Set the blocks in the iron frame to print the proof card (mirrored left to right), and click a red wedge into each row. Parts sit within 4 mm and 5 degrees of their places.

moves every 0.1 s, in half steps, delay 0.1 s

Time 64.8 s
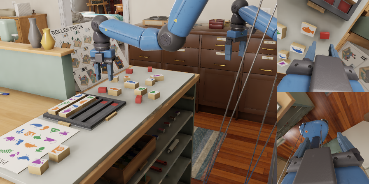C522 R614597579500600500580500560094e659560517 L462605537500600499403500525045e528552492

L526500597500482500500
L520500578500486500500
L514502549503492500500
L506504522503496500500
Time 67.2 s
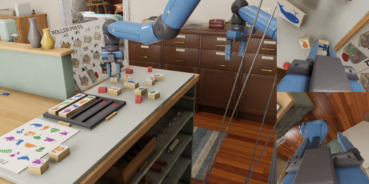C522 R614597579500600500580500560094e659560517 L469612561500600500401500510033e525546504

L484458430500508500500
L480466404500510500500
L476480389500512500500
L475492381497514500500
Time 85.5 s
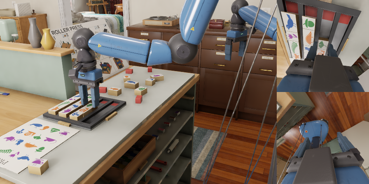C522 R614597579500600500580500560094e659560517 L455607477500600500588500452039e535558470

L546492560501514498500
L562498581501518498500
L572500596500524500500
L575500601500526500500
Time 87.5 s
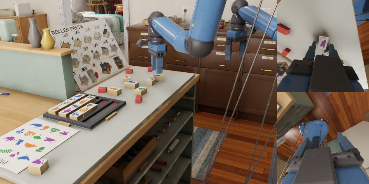C522 R614597579500600500580500560094e659560517 L519606561500600499534500406045e552559490

hold
hold
L500512500
L498524499
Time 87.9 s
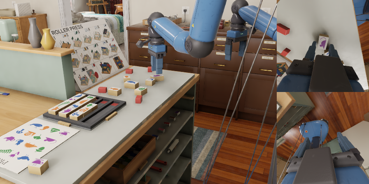C522 R614597579500600500580500560094e659560517 L519606561500600500534500406045e552559489

L498528496
L500526497500498500479
L500516500
hold
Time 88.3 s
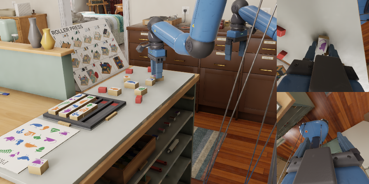C522 R614597579500600500580500560094e659560517 L519612561500600499535499406045e552559489

L500500500
hold
hold
L500498500
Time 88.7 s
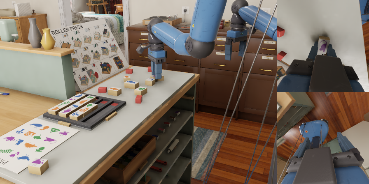C522 R614597579500600500580500560094e659560517 L519613561500600500535500406033e552559489

L500490500
L500478500
L500464500
L498458496
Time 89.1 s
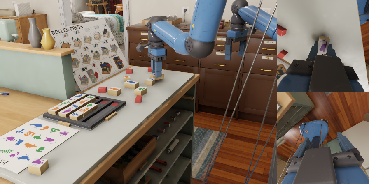C522 R614597579500600500580500560094e659560517 L519609561500600500535500406033e552559489

L487466483500496500500
L474480467500492500500
L458492445500484500500
L442498426500478500500
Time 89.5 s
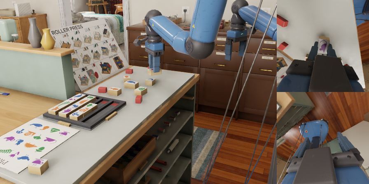C522 R614597579500600500580500560094e659560517 L515603556500600500539500408033e552559487

L431500414500476500500
L428500409500474500500
L428500409499474502500
L428500409499474502500
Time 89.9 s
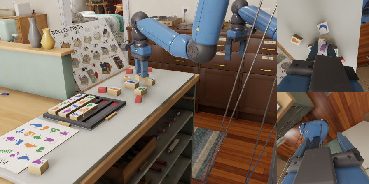C522 R614597579500600500580500560094e659560517 L499603536501600501556500417033e552561479

L426500408499472502500
L426500408499472502500
L426500408499474502500
L426498408498474499500
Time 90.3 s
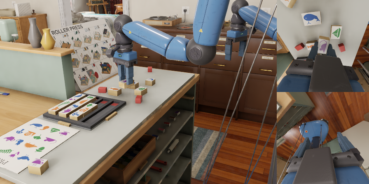C522 R614597579500600500580500560094e659560517 L483603516500600501572500431033e550561475

L426498408498474499500
L428500412499474502500
L437506423499478502500
L450512440499482502500
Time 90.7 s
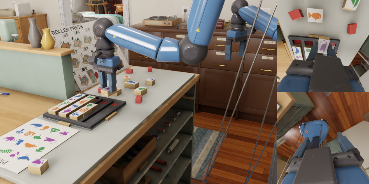C522 R614597579500600500580500560094e659560517 L468603496501600501584500446033e544560474

L468516462499488502500
L484514481
L495510494
L500506500
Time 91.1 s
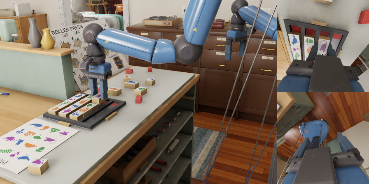C522 R614597579500600500580500560094e659560517 L462607489500600500588500452033e539559472

L502504501
L500502500
hold
hold
L500504497500498500500
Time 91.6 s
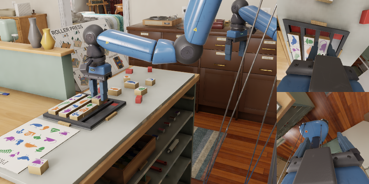C522 R614597579500600500580500560094e659560517 L462608489500600500588500452033e539559472

L498510496
L497514493
L497516493
L496512492
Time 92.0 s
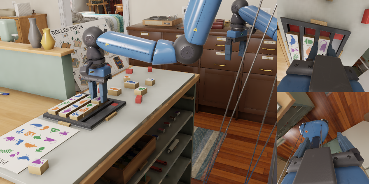C522 R614597579500600500580500560094e659560517 L461610488500600500588500453033e539559472

L496504492500500500510
L496500495500500500506
hold
hold
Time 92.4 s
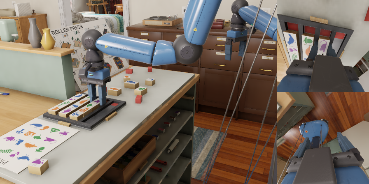C522 R614597579500600500580500560094e659560517 L460611487500600500588500453033e539559472

hold
hold
hold
L502490501
